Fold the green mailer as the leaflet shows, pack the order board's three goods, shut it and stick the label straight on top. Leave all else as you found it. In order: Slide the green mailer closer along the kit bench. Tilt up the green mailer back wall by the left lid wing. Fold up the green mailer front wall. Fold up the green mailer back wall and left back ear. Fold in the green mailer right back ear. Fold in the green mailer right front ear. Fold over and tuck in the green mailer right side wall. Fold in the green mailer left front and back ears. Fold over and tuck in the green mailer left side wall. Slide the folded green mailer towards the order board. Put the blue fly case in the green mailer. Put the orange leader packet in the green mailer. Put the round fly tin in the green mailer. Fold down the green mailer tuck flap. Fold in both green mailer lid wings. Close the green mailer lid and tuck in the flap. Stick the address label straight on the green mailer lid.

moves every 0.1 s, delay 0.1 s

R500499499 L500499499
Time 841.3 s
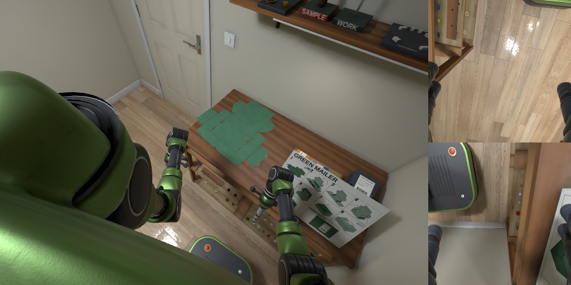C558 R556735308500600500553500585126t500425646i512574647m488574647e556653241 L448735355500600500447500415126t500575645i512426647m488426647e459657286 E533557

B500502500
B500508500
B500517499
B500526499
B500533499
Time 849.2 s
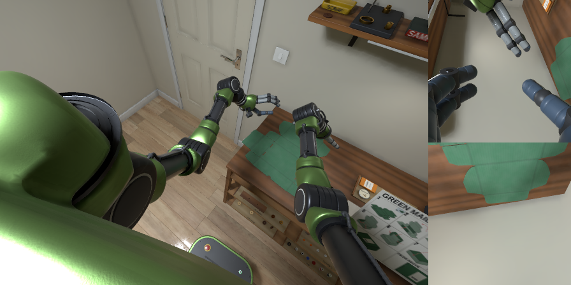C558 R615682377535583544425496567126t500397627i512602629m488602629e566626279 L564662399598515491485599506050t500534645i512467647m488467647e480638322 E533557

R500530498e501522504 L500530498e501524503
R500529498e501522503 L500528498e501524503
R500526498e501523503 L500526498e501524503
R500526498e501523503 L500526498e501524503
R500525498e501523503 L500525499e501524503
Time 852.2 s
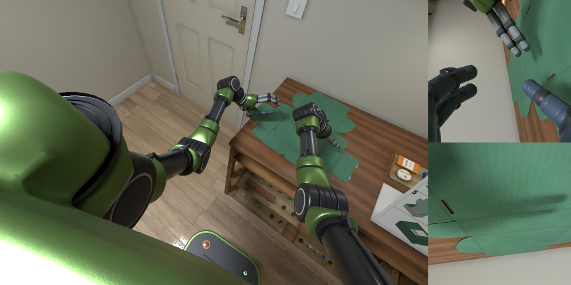C558 R615682378535583544425496566126t500397627i512602629m488602629e566626280 L564662399598515491485599506050t500534645i512467647m488467647e480638322 E533557

hold
hold
hold
R495511501
R490521504500500499500
R489526504
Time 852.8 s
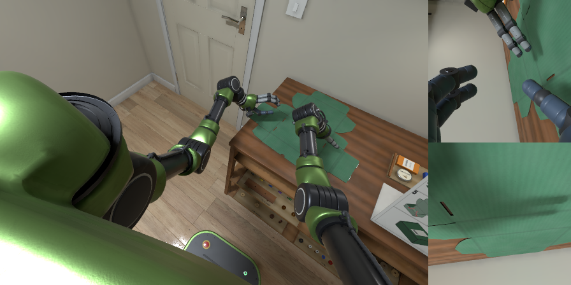C558 R614683378535583544425496567126t500397627i512602629m488602629e566626280 L564662399598515491485599506050t500534645i512467647m488467647e480639322 E533557

R492525502
R496520500500500500500
R499516498
R500509498
hold
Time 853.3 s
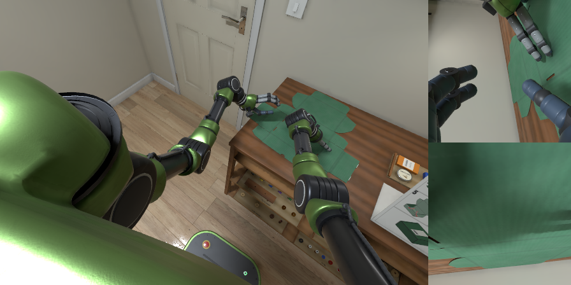C558 R612692379535583544425497567126t500397627i512602629m488602629e565622284 L564662399598515491485599506050t500534645i512467647m488467647e480639322 E533557

R500503497
Rt500501500
hold
hold
R500501497t500501500 L501501499
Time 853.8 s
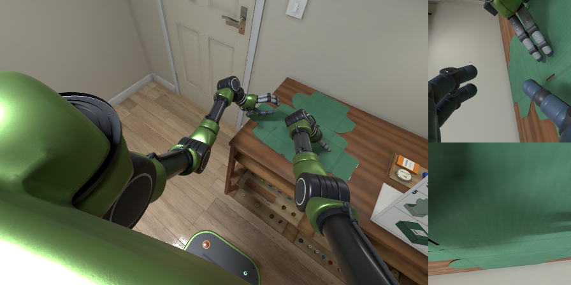C558 R612693380535583544425497567126t500397627i512603628m488602629e565621285 L565662399598515491485599506050t500534645i512467647m488467647e480639322 E533557

Re500506499 L501505499e501504502
Re500514497 L501509499e501509502
R499503498e500519496 L500512499e501513502
Ri500499501e500518496 L500511499e501512502
Rt500497497 L500507499
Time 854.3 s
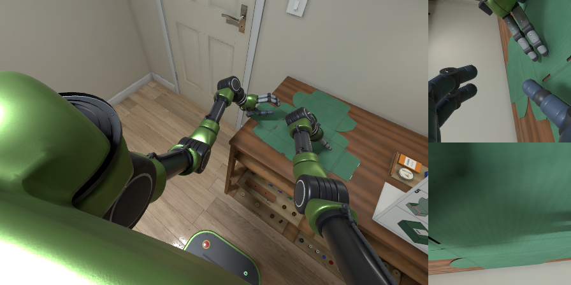C558 R612690379536583543426497567126t500399628i512603628m488602629e565621284 L565662399598515491485599506050t500534645i512467647m488467647e480638323 E533557

hold
Rt500496497
Rt500496496i500498502
hold
hold
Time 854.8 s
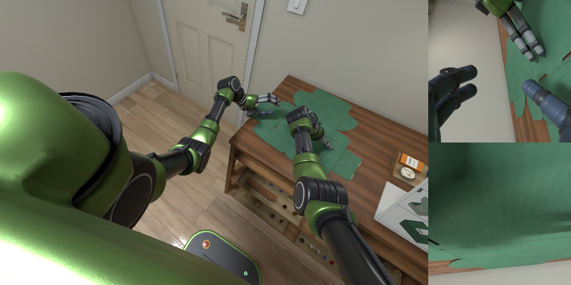C558 R612688380535583544426497567126t500397627i512603628m488602629e565623283 L565662399598515491485599506050t500534645i512467647m488467647e480639322 E533557

R500508498i500498501 L499501499
R500514498t500497497 L499503500
R498515496i500497502 L499504501
R497516493t500497497 L499505502
R493516486499499501500 L499505503
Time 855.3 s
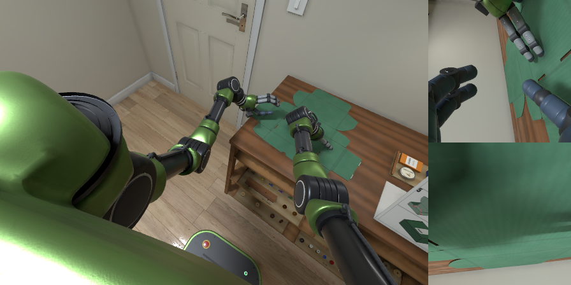C558 R612689381536582544425496567126t500396626i512603628m488602629e566622285 L565663400598515491485599506050t500534645i512467647m488467647e481639323 E533557

R488515478499498501500 L499505503
R481515468 L499505502
R476515460499497501500t500499499 L499504501500499500500i500501500m500501500
R473515456t500500499 L499503501t500496499i500503499m500503499
R472515454499497500500i500497502 L499504501t500498500i500501500m500501500
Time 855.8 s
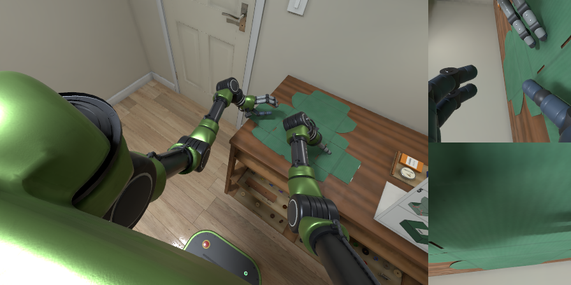C558 R607689372534582545424496565126t500395625i512603628m488602629e563632275 L564665401598515492485599506049t500534645i512468647m488468647e480638324 E533557

R471515454499497500500t500501500 L499504502t500496500i500503500m500503500
R471515454499497501500 L499505502t500500501i500500501m500500501
R471515453499497501500i500496503 L499505502
R471515453499497501500 L499504501i500499500m500499500
R471515453500496501500i500495504 L499504501t500501500
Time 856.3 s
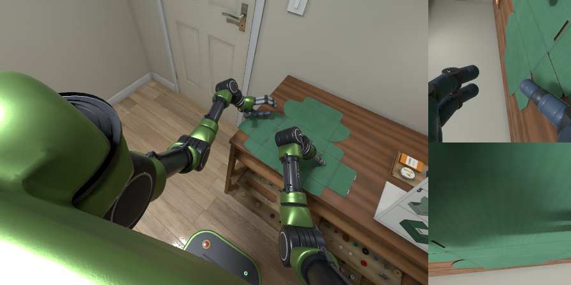C558 R596689357533582547421497561126t500398627i512604627m488602629e557646257 L563667402599515492485599506046t500532646i512469647m488469647e480638324 E533557

R472515454t500498498 L499504501500499500500
R474515457499497502500i500494504 L499504502
R476515460499497502500 L499504502t500498500i500501500m500501500
R480515466 L499504502t500499500
R484515472499498501500i500494504 L499504502t500499500
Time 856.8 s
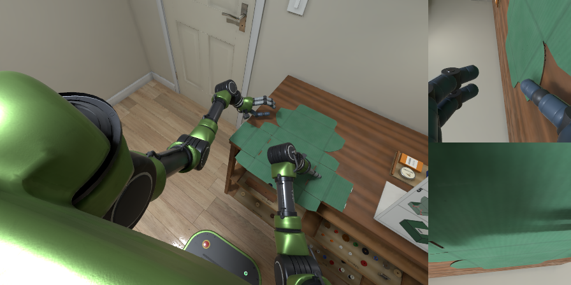C558 R587689342531582549418496558126t500396626i512603628m488602629e554653241 L562669403599515493485599505045t500532646i512469647m488469647e480637325 E533557

R489515480
Rt500501500
hold
R498515492
Rt500501500
hold
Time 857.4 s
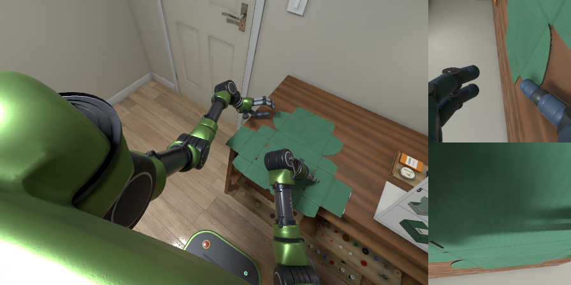C558 R584689338530582549418497557126t500397626i512602628m488602629e553655235 L562670403599515493485599505045t500532646i512470647m488470647e480637326 E533557

hold
hold
L501499498
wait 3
R497503493 L505500503500501500500
R497493492t500505504i500492505m500495503 L508500506
R498486486501500500500t500506504i500493504
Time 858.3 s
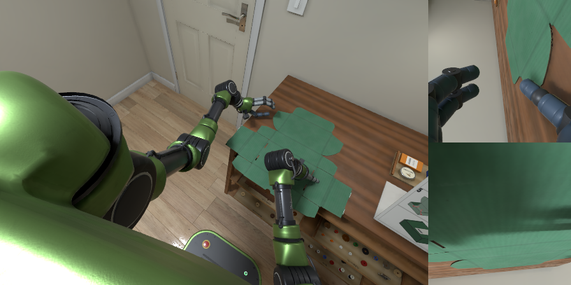C558 R583688337530583548418497557126t500398628i512601629m488602629e553655235 L563670404599515492485599505045t500532646i512470647m488470647e480637326 E533557

R498483478503500499500t500506504i500494504m500494504 L504499502
R496483460507500497500t500501500i500499500m500499500
R492487444508501495500t500508505i500493504m500493504
R485495442507501496500t500504503i500497502m500497502
R480503452t500506505i500495504m500495504
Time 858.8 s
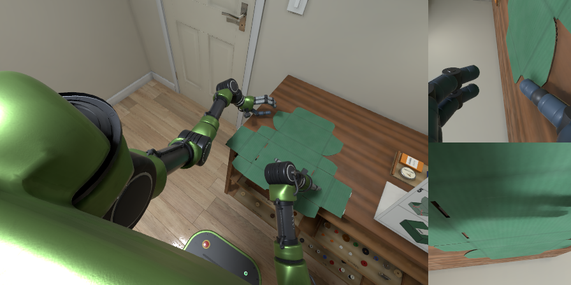C558 R581683324532579553418496557126t500407633i512592635m488593634e552657223 L564669404599515492485599505045t500532646i512470647m488470647e481635327 E533557

R482511469502500499500t500503502i500497502m500498502
R488515483t500514507i500488506m500489506
R493517492t500501501i500498501m500497502
R497516497
R498514498t500495498
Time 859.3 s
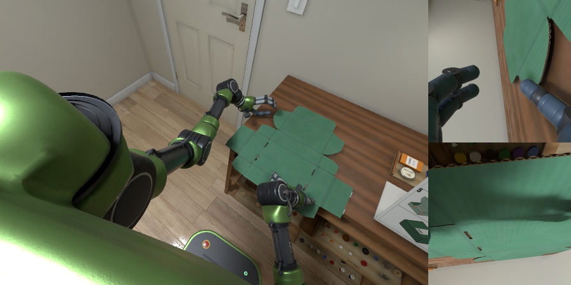C558 R576687314534576555418496557126t500414638i512585639m488586639e553658209 L564670405599515492485599505045t500532646i512470647m488470647e481634328 E533557

Rt500497498i500502499
hold
R500501499501500501500
hold
Rt500503502
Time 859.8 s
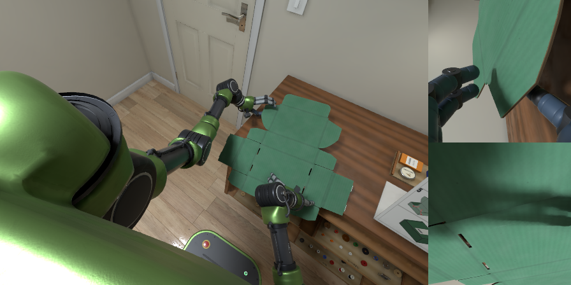C558 R576689313534577555418496557126t500408635i512587638m488588638e553658208 L564670405599515492485599505045t500532646i512470647m488470647e481635328 E533557

hold
Rt500504503 L500501495501498499500t500494500i500505500m500505500
L499503489502495498500
Rt500504503 L498506482504492496500t500494500i500505500m500505500
Rt500504502 L497506479504490495500t500494500i500505500m500505500
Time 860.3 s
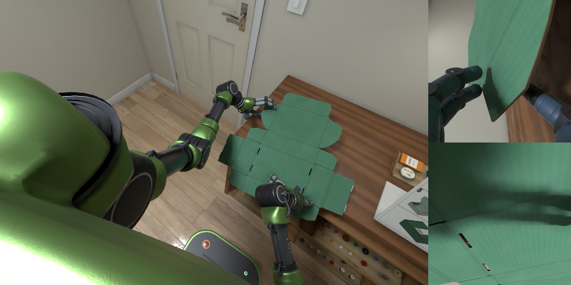C558 R576689313534577555418495557126t500409636i512587638m488588638e553658208 L564670403599514495486599506036t500527646i512474647m488474647e480636325 E533557

Rt500504502 L496506480504490495500t500494500i500505500m500505500
Rt500504502 L496505483503491496500t500494500i500505500m500505500
L497504487503493497500t500494500i500505500m500505500
Lt500494500i500505500m500505500
L500501495t500494500i500505500m500506500
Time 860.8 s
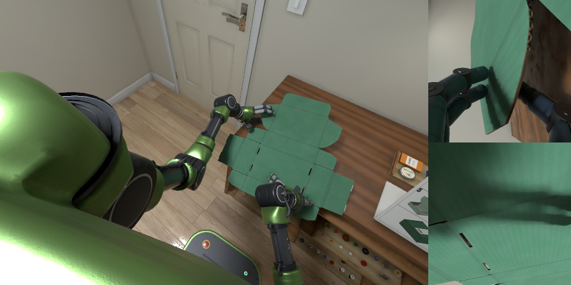C558 R576689314534576555418495557126t500411636i512587638m488588638e553658208 L563672397599509508490599510020t500518646i512481647m488480647e476646312 E533557

L500500497500499499500t500494500i500505500m500506500
Rt500504502 Lt500494500i500505500m500506500
Lt500494500i500505500m500506500
Lt500494500i500506500m500506500
Li500506500m500506500
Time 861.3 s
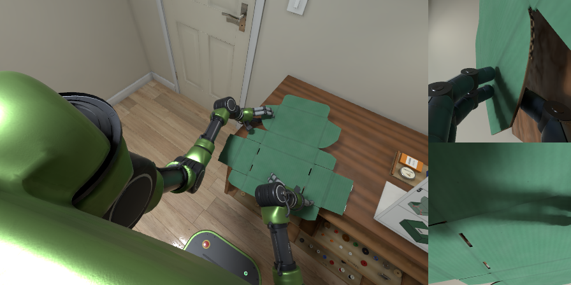C558 R576689313534576555418496557126t500411636i512587638m488588638e553658208 L563673396599508509491599510004t500509646i512488647m488488647e476648310 E533557

Lt500499499i500506500m500501499
Lt500497499i500501500m500504499
Lt500493497i500503498m500506497
Lt500488495i500506497m500509497
Lt500487494i500509496m500511496
hold
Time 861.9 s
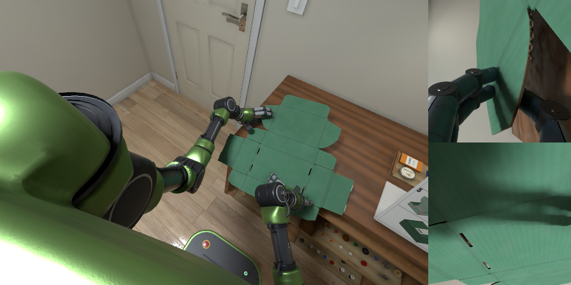C558 R576689313534577555418496557126t500411636i512587638m488588638e553658208 L563673396599508509491599510000t500507646i512491647m488489647e476648310 E533557

Rt500503503
hold
R500500500t500501501i500503498m500502498
R500494500
R500487500t500509506i500496503m500494504 L501499500
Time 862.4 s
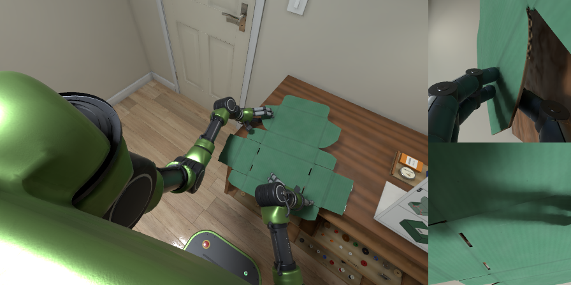C558 R576689314534577555418496557126t500410637i512589637m488588637e553658208 L563673396599508509491599510000t500507646i512492647m488490647e476648310 E533557

R500482500t500515509i500488508m500488508 L504499501499501503500
R502480499t500512507i500488508m500488508 L507499503499502505500
R509480497504499498500i500489507m500493504 L510499504498502506500
R517481496508498496500t500510504i500495502m500494502 L512500505498503506500
R526484497511497494500t500501501i500497502m500496502 L514500504498503505500
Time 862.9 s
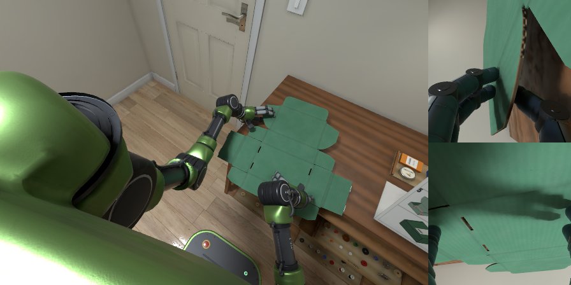C558 R577682313534575557418495556126t500424645i512577645m488577645e553658208 L565673397599512507487599508000t500506646i512492647m488490647e477646312 E533557

R530487499511497493500t500506502i500494502m500495502 L515499504499504504500
R529491505509498495500t500497499i500499501m500499501 L516500504499505504500
R524495511 L516500505499505503500
R520498516t500496498 L516500505498504503500
R519500520501500499500t500498499 L516501504498504503500
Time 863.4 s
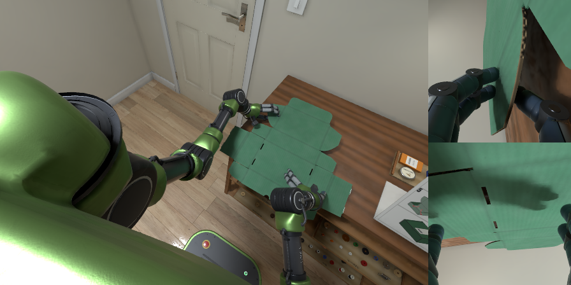C558 R588678316536566566415493553126t500426646i512574647m488574646e553658203 L571674399598518501482598507000t500506646i512492647m488490647e482641319 E533557

R518501524 L515500504499504503500
R518502525 L515500503499504503500
R513502519 L514500503499504503500
L512501502499504503500
L508500501
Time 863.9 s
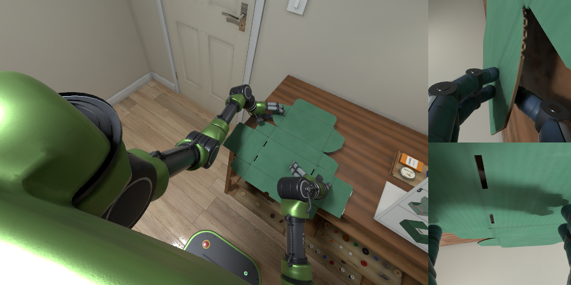C558 R594679325536565566415494553126t500425645i512574647m488574646e553658212 L577674401598521495479598506000t500506646i512492647m488490647e487634325 E533557

L504499500
hold
hold
hold
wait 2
R500500500 L499498499
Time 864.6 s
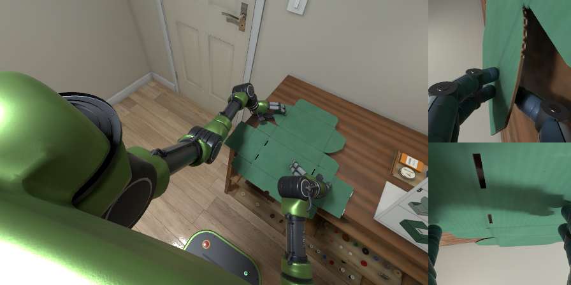C558 R595679325537565566415494553126t500425645i512574647m488574646e553658213 L579674401597522493478597507000t500506646i512492647m488490647e489631328 E533557

R499500500
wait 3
L499498498502501498500t500491496i500506497m500508497
R500500500 L499498497503502496500t500497499i500502499m500503499
R500504500 L498497496505503494500t500501500i500499500m500499500
R500509501 L498497496505503493500
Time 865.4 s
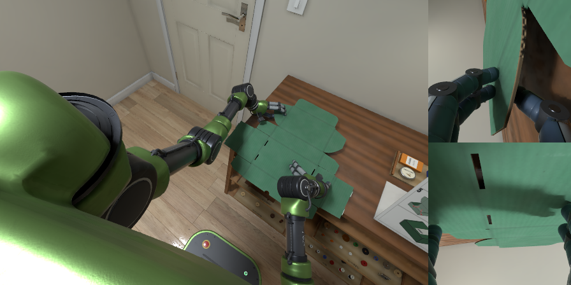C558 R595679325537565566415494553126t500425645i512574647m488574646e553658213 L579674401598521493480598508000t500507646i512491647m488490648e489631328 E533557

R500513501 L498497496505503493500t500501500i500498500m500498500
R500515501 L499497496506503493500t500499500i500499500m500500499
R500515501 L499497495506503493500t500505499i500495500m500495500
R500516501 L500497495506503493500t500505499i500497500m500497500
R500513500 L500497496505503493500t500513498i500489500m500490500
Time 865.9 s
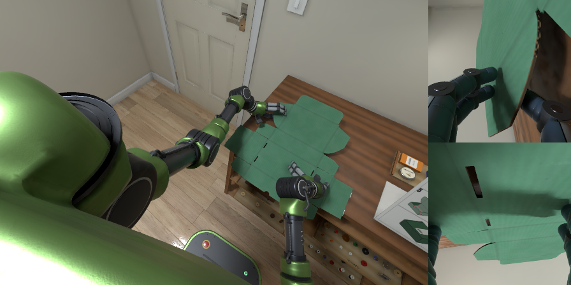C558 R595683326537565567415494553126t500424645i512574647m488574646e553658213 L578673400599512490489598516006t500511647i512489647m488487647e487633327 E533557

Rt500502501i500499500 L500495495506503493500t500506498i500497500m500499499
L499487491508505493500t500511498i500491500m500492500
L496478485512507492500t500515498i500488500m500488500
R500509499t500503501 L490467479518512490500t500514498
Rt500504501 L483460473524517488500
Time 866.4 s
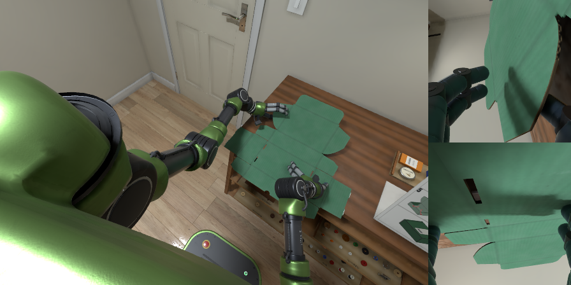C558 R595684327537564567415494553126t500423645i512574646m488574646e553658214 L578670398599504485500596527037t500531645i512478647m488477647e486635325 E533557

L476458467529520487500t500501499
Rt500504502 L470460461532520488500t500496500
Rt500501500i500498501 L466466455535518490500t500493501
Rt500506503i500496502m500496502 L463474451536516492500t500492501
Rt500508503i500494502m500494502 L463484449536513494500t500491501
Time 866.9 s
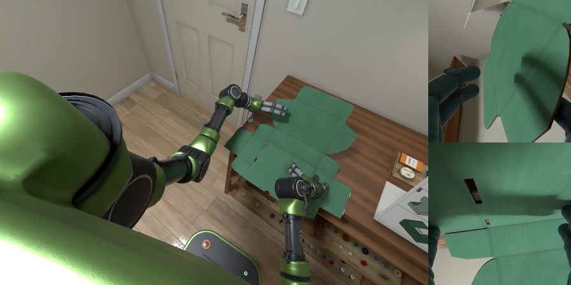C558 R595684327537564567415494553126t500423644i512575646m488574646e553658214 L569654384592501462524577559052t500540644i512470647m488470647e479644316 E533557

Rt500511504i500492503m500493502 L464492449535510495500t500492500
L466499451534507496500t500493500
Rt500510504 L469505454532503497500t500494500
Rt500509504i500492503 L473510459529500498500
Rt500507503i500494503m500502500 L476514463527498498500t500496500
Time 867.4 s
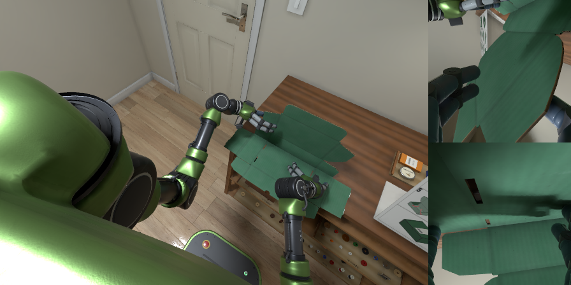C558 R595684327538564567415494553126t500424645i512575646m488567649e553658214 L555651364587517454536539585044t500531645i512470647m488470647e470654296 E533557

L479517467525496498500
Rt500506503i500494502 L482518471522495498500t500498500
Rt500505502i500495501m500501499 L487515478516496499500
Ri500496501m500501499 L492510486510497499500t500499500
Rt500504501i500497501m500502499 Lt500499500
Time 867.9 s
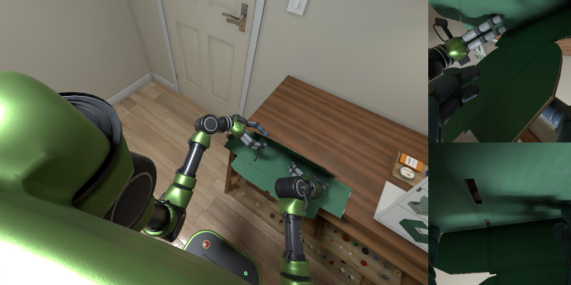C558 R595684327537564567415494553126t500423645i512574646m488569648e554658214 L546658352590530467532508594042t500529645i512470647m488470647e461658275 E533557

Rm500503499 L500502498
Rt500503501i500498501 L503497504497501501500t500500499
Rt500506503i500496502m500500501 L508492511491503501500
Rt500509504i500493503m500496502 L517483526478505503500
Rt500511504i500492503m500494502 L527477541466506504500t500500501
